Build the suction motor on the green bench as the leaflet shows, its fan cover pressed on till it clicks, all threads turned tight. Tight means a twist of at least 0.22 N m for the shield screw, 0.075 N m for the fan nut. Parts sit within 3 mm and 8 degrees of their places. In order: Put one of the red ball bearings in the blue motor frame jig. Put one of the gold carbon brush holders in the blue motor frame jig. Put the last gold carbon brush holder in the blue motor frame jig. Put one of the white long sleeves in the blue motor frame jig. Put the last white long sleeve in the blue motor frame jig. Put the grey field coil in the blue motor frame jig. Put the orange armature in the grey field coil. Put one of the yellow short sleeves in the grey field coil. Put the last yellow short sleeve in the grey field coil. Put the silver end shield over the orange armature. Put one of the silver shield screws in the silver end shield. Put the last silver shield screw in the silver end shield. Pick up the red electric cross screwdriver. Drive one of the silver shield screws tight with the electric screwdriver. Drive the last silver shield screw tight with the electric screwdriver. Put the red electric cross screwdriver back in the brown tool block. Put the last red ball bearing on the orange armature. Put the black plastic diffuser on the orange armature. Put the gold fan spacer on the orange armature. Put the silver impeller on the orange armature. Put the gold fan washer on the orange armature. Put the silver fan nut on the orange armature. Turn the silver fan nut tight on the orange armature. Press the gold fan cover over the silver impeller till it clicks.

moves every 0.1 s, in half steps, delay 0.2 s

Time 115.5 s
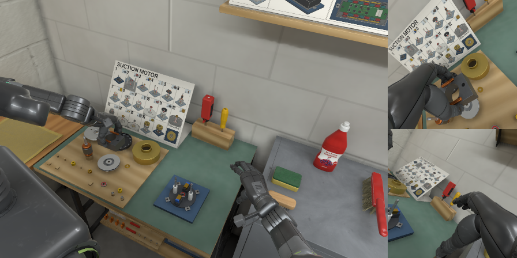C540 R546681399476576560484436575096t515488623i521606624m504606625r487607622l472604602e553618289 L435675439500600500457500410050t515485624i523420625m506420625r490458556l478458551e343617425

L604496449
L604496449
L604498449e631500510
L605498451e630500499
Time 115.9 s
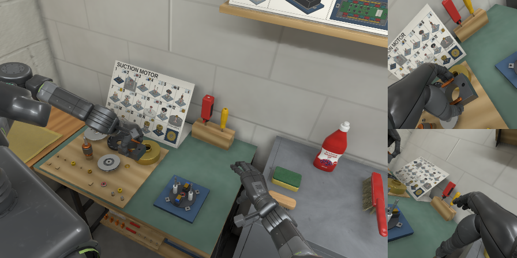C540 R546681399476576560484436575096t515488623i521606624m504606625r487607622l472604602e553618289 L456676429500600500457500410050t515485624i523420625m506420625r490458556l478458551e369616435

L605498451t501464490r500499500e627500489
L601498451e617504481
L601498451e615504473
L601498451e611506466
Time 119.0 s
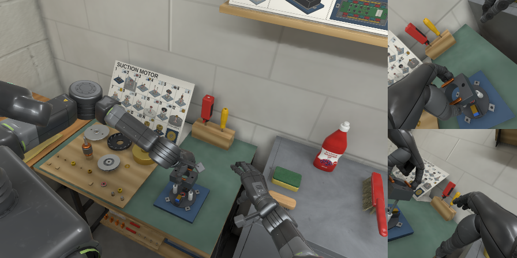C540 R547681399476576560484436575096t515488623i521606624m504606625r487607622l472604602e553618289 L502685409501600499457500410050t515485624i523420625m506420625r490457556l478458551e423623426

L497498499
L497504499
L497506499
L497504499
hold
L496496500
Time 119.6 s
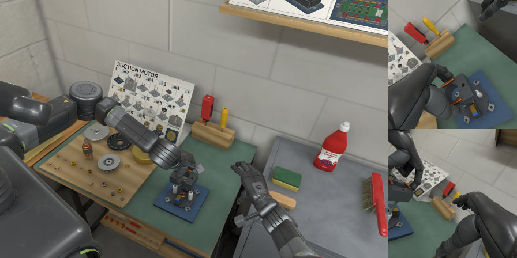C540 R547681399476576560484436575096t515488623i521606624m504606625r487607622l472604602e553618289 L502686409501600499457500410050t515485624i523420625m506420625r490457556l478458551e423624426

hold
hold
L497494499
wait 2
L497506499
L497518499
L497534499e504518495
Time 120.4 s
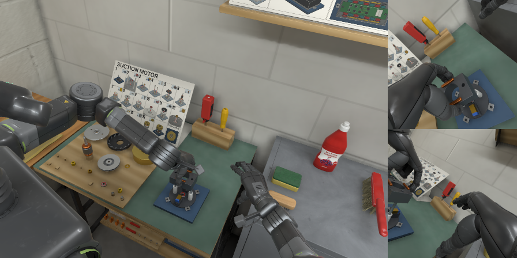C540 R547681399476576560484436575096t515488623i521606624m504606625r487607622l472604602e553618289 L502687409501600499457500410050t515485624i523420625m506420625r490457556l478458551e423624426

L497540499e506518494
L497538499e504518495
L497528499e504518495
L497512499e504508498
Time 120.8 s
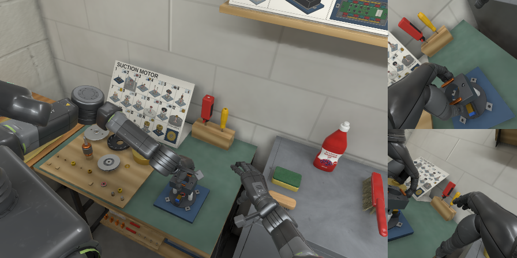C540 R547681399476576560484436575096t515488623i521606624m504606625r487607622l472604602e553618289 L502694409500600499457500410050t515485624i523420625m506420625r490457556l478458551e423628425

L497500499
hold
hold
hold
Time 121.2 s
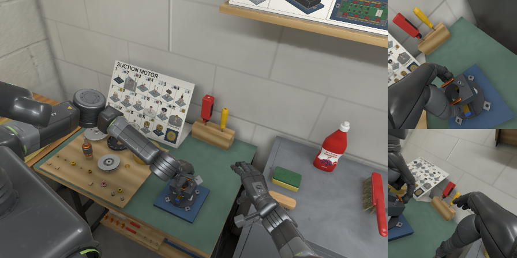C540 R546681399476576560484436575096t515488623i521606624m504606625r487607622l472604602e553618289 L502698409501600499457500410050t515485624i523420625m506420625r490457556l478458551e424630425

L497498499t501481497i500510499m500510498
Lt500499500i500500501m500501500
Lt500501500i500499500m500499500
Lt500501500i500498500m500498500
Lt500501500m500498500
Lt500502500i500498500m500498500
Lt500509500i500493500m500493500r500502503l500502503
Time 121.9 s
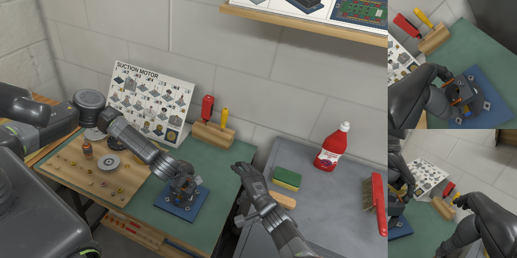C540 R546681399476576560484436575096t515488623i521606624m504606625r487607622l472604602e553618289 L502698409501600499457500410055t514488625i523418626m506418626r490457556l478458551e424630425

Lt500506500m500495500r500503504l500501503
Li500497500m500498500r500502507l500501503
Lt501499500i500501500l501502504
Lr500500504
Ll501501503
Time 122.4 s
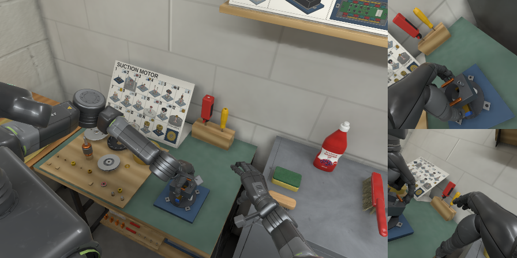C540 R546681399476576560484436575096t515488623i521606624m504606625r487607622l472604602e553618289 L502698408501600499457500410067t514494625i523412626m506412626r490460560l478459554e424630425

Lr500500502
Lr500500502l500500502
hold
Ll500500502
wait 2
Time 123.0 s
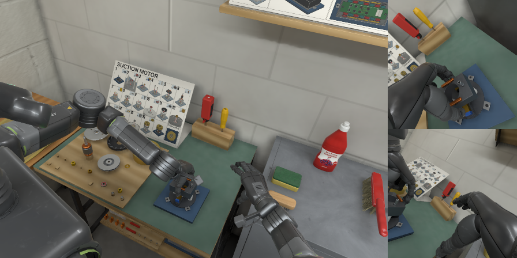C540 R546681399476576560484436575096t515488623i521606624m504606625r487607622l472604602e553618289 L502698409501600499457500410065t515493625i523413626m506413626r490460566l478461559e424630425

L497488499
L497478499
L498472501
L496474500
L496482500
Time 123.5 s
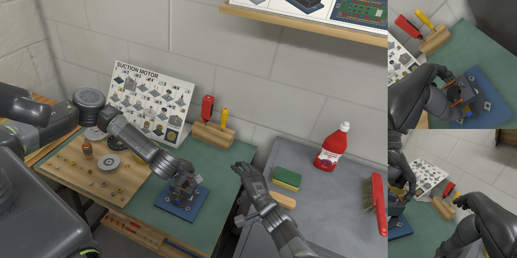C540 R546681399476576560484436575096t515488623i521606624m504606625r487607622l472604602e553618289 L502696409501600499457500410065t515493625i523413626m506413626r490460566l478461560e424629425

hold
hold
hold
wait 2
Lt500502500i500498500m500505498
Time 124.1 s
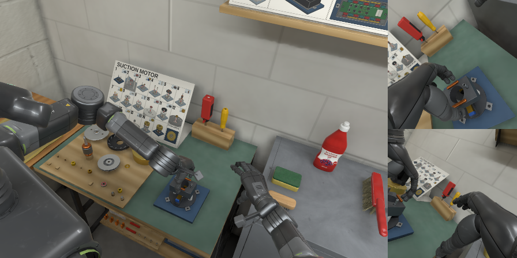C540 R547681399476576560484436575096t515488623i521606624m504606625r487607622l472604602e553618289 L502693409501600499457500410065t515493625i523413626m506413626r490460566l478461560e423627425

Lt500508500i497491500m499520490
Lt500514499i494485499m499538470
Lt500516498i494484498m500537456
Lt500512498i495490498m500531457
Lm500508481
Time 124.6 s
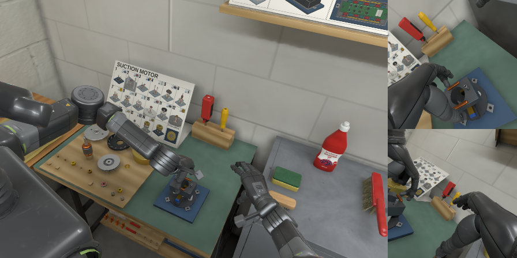C540 R547681399476576560484436575096t515488623i521606624m504606625r487607622l472604602e553618289 L502693410501600500457500410069t515503624i519401625m505438610r490460566l478461560e423627425

Lm501502493
Lm501500496
hold
L498496501t500491502i500503501
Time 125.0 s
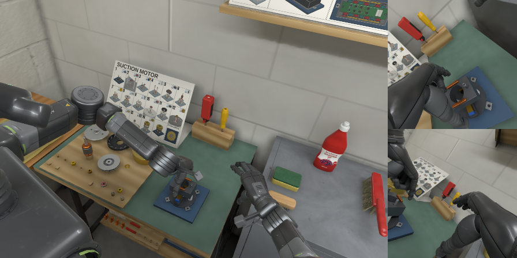C540 R546681399476576560484436575096t515488623i521606624m504606625r487607622l472604602e553618289 L502693408501600499457500410072t515512623i516394624m506457577r490460566l478461560e423627425

L497486499t500486502i499508502
L496474500500502500500t500483501i499511501
L482468505500504500500t500488500i500512501
L467470514499510498500t500489500i500511500
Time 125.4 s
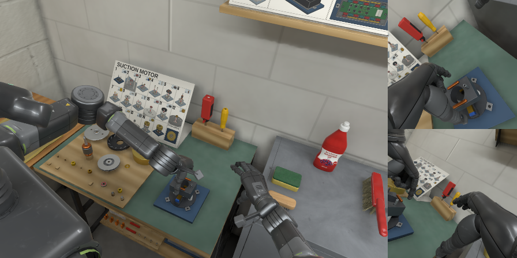C540 R546681399476576560484436575096t515488623i521606624m504606625r487607622l472604602e553618289 L502692409501600499457500410059t515502625i515400625m506456574r490460566l478461560e423627425

L443478525499516498500i500512500e430478534
L422484536498522496500t500493500i500511500e401476541
L404488541496526497500t500493499i500502500
L394488545495530496500t501481497i501511499m500500498r500500498l501500498
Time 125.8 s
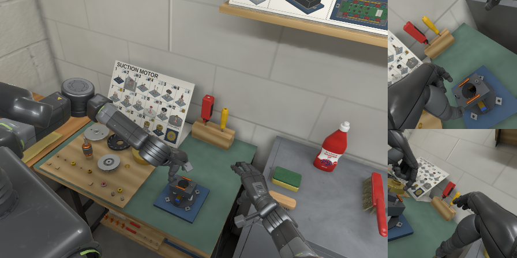C540 R547681399476576560484436575096t515488623i521606624m504606625r487607622l472604602e553618289 L494687412501600499450500414039t515489625i515415626m506456574r490460566l478461560e415624429

L393488546495532496500t500499500i500502500m500500501r501500500l501500500
L394488547495532496500t500492499i501515498m500500499r500500499l501500499e341482506
L395488546496530497500t499509501i499497500m500500501r500500501l500500501
L394486547498530496500
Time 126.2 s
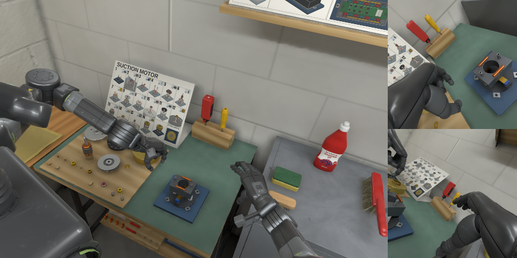C540 R546681399476576560484436575096t515488623i521606624m504606625r487607622l472604602e553618289 L474685421504600496433499426024t515479624i515423625m506456574r490460565l479461559e387621436

L393490546496530497500
L394488547495532496500
L395488546495532496500
L396486548496532497500
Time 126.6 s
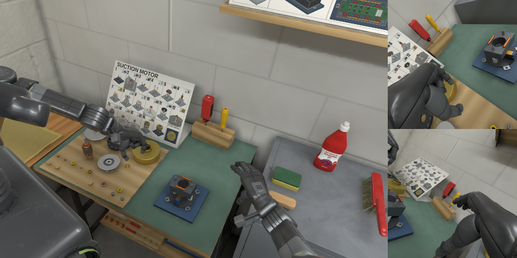C540 R546681399476576560484436575096t515488623i521606624m504606625r487607622l472604602e553618289 L453683430505600493419500442031t515485624i515421625m506456574r490460566l479461559e357618432

L396486548496532500500
L395488546496532500500
L394488547495532498500
L395488546495532498500
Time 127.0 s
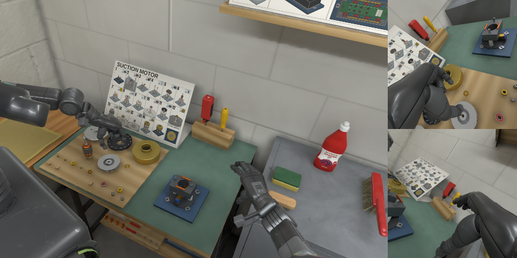C540 R546681399476576560484436575096t515488623i521606624m504606625r487607622l472604602e553618289 L432681440504599489408499460032t515486624i515421625m506456574r490460566l479461560e334618420

L399488544495532498500
L406488541495530498500
L421492535497526499500
L443500525497520499500
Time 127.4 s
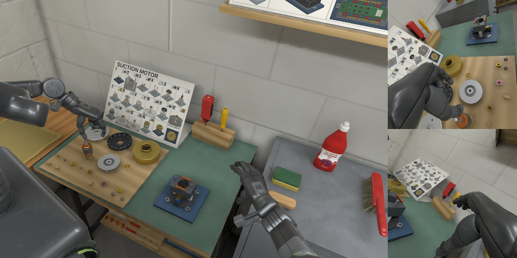C540 R546681399476576560484436575096t515488623i521606624m504606625r487607622l472604602e553618289 L411679449503599484402500480032t515486624i515421625m506456574r490460566l479461560e324619411

L468512513
L487520505
L497516499
hold
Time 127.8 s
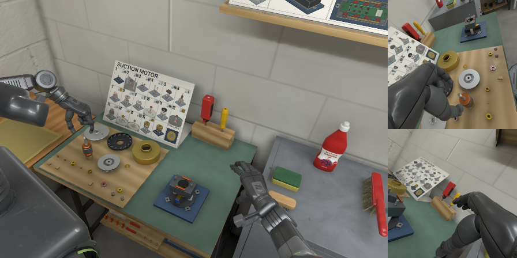C540 R546681399476576560484436575096t515488623i521606624m504606625r487607622l472604602e553618289 L401680454502598482400501492032t515486624i515421625m506456574r490460566l479461560e322620409

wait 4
L502498499
L504498498
L505498497
hold
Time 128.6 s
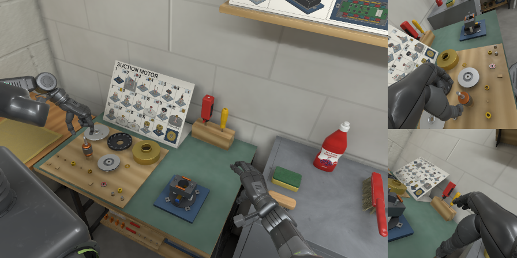C540 R546681399476576560484436575096t515488623i521606624m504606625r487607622l472604602e553618289 L400681454502598482400500491032t515486624i515421625m506456574r490460566l479461560e322620409

hold
hold
L501512497
L503526496
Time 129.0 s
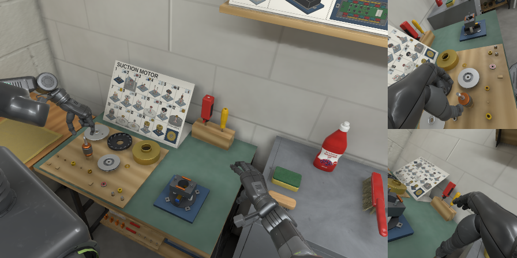C540 R546681399476576560484436575096t515488623i521606624m504606625r487607622l472604602e553618289 L401681454502598482400500491032t515486624i515421625m506456574r490460566l479461560e323620409

L503542496
L503550496
L501554497
L501550497
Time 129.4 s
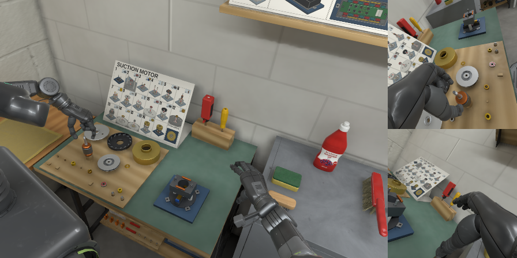C540 R546681399476576560484436575096t515488623i521606624m504606625r487607622l472604602e553618289 L401688453502598482400500491032t515486624i515421625m506456574r490460566l479461560e323620410

L501540497
L501530497
L499516498
hold
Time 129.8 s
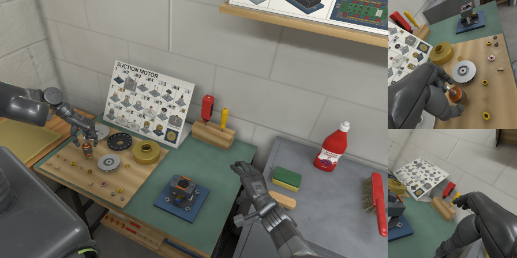C540 R546681399476576560484436575096t515488623i521606624m504606625r487607622l472604602e553618289 L402697453502598482400500492032t515486624i515421625m506456574r490460566l479461560e326621412

hold
L501498497
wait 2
Lt500496500i500503500
Lt500494500i500505500
hold
Lt500496500i500505500
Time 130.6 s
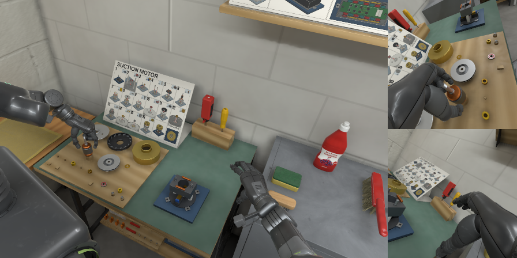C540 R546681399476576560484436575096t515488623i521606624m504606625r487607622l472604602e553618289 L402699453502598482400500491031t515485624i515421625m506456574r490460566l479461560e326622413

Lt500497500i500505500
Lt500497500i500505500
Lt500497500i500505500
Li501503500
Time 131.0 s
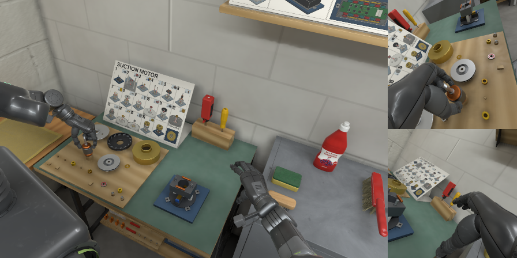C540 R546681399476576560484436575096t515488623i521606624m504606625r487607622l472604602e553618289 L402699453502598482400500491023t515479624i515427625m506456574r490460566l479461560e326622413

Lt501489498i502511498m500500498r500500498l500500498
Lt502480495i503519494m500500497r500500497l501500497
Lt502478494i503522493m500500497
Lt502477494i503523493m500500497r500500497l501499497
Lm500500497r500500497
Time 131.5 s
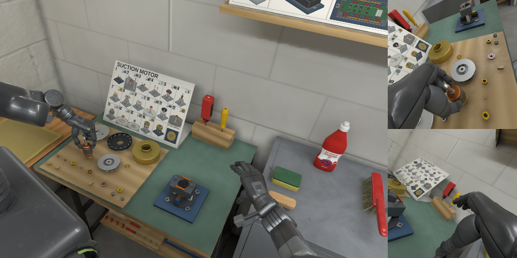C540 R546681399476576560484436575096t515488623i521606624m504606625r487607622l472604602e553618289 L402699453502598482400500491019t515477624i516430625m506456572r490460565l479461558e326622413

Lm500500497l500500498
Lm500500497r500500497l500500498
hold
L499492498m500500497r500499497l500499498
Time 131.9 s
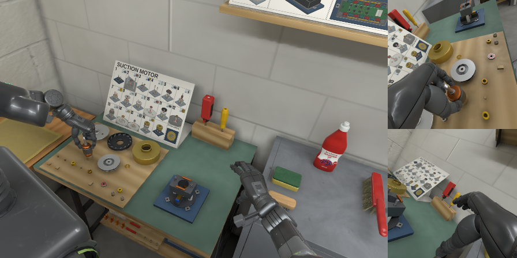C540 R546681399476576560484436575096t515488623i521606624m504606625r487607622l472604602e553618289 L402699453502598482400500491019t515477624i516431625m506456569r490460561l479460555e326622413

L499480498
L502456499i502522493m500500497r500499498l500499498
L504428498
L521414488
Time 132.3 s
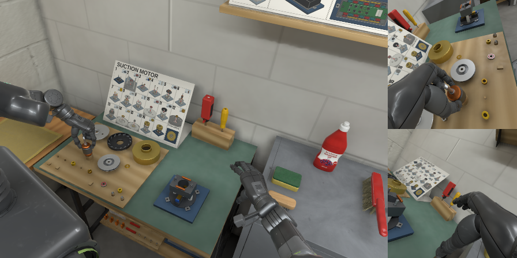C540 R546681399476576560484436575096t515488623i521606624m504606625r487607622l472604602e553618289 L401698453502598482400500491019t514477624i516431625m506456565r490459558l479460553e326621412

L552420474t503477493m500499499r499499499l500499499
L580442463
L598464458
L605478454r500498499
